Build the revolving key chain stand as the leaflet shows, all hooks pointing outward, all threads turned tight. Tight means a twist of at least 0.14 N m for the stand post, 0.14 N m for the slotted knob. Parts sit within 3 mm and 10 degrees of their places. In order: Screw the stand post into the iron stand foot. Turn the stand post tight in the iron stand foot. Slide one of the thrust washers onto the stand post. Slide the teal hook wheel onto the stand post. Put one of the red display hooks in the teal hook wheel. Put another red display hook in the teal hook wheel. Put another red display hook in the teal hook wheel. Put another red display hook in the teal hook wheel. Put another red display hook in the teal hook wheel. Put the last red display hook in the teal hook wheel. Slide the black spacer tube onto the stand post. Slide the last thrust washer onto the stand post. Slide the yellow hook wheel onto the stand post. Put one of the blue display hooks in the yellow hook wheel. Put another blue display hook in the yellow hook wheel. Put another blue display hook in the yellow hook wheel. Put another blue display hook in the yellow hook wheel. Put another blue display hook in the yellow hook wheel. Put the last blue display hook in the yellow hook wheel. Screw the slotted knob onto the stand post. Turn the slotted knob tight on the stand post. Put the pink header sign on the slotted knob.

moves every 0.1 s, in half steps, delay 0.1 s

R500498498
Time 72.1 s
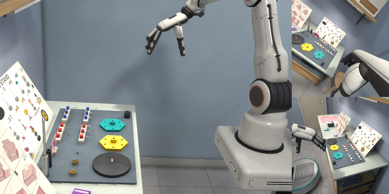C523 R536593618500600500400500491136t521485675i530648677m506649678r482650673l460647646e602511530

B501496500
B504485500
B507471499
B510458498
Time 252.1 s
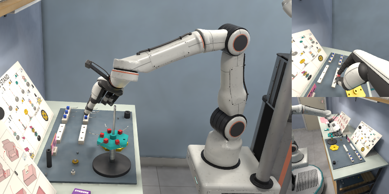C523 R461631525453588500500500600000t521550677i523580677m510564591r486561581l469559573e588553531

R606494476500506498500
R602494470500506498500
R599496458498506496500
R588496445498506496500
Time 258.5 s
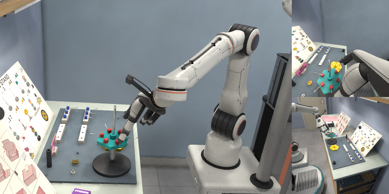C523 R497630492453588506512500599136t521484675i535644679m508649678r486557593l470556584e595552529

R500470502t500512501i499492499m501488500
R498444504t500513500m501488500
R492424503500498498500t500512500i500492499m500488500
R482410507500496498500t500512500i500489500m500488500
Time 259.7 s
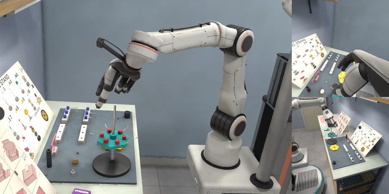C523 R471607497459591498495500600060t521525677i534605678m509606678r486557593l470556584e587553526

R401536488503458490500t500510500i500495500m500495500
R403536478505450488500t500500499i500499500m500499500
R406538472507446488500t500503499i500497499m500497499r500500498l500500499
R418548469507442488500t500502500i500499500m500499500r500500501l500500501
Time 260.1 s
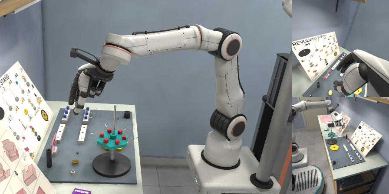C523 R450615494471595490465499594041t522535676i534597678m509597678r486557593l470556584e575557522

R428560471509438489500t500502500r499500500l501500500
R443572478511438491500t500505500i500498500m500498500r500500498l501500498
R457582483510438493500t500502500i500500501m501500500r500500501l501500500
R475584488510444495500t500502500i500499500m500499500r500501500
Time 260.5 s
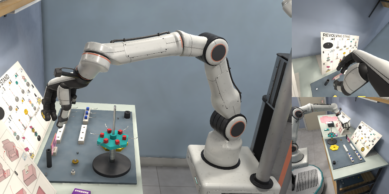C523 R434628488488599488428499569038t522536676i534595678m509595678r486557593l470556584e564561519

R486582493510450497500t500499500i500501500m500501500r500500502l500500502
R494564496508462498500
R498540498504478500500
R502516500502490502500
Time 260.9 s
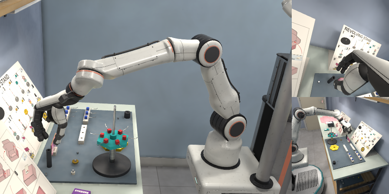C523 R431645486496600494408499539036t522538676i534595678m509595678r486557594l470556585e560563520

hold
hold
hold
R500510496
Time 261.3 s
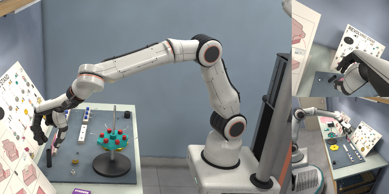C523 R431647486496600495406498535037t522537676i534595678m509595678r486557594l470556585e561563520

R499520490
R501530490
R502532494
R502528498
